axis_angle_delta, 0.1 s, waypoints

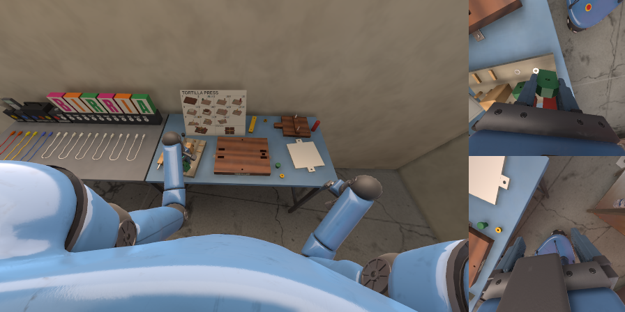R 382 -381 200, 21 -11 -97, -64 -77 -5, 94. L 476 348 111, 0 0 -100, -91 41 0, 39. Base. Camera 99 11 870, 53 8 -84, 16 -99 0

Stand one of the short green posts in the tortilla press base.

right position: 0.0 0.1 0.0; rotation: 0.18 0.76 0.62 0.7
left position: -0.6 -1.9 0.2; rotation: -0.04 0.00 -1.00 11.3; gripper: 0.0
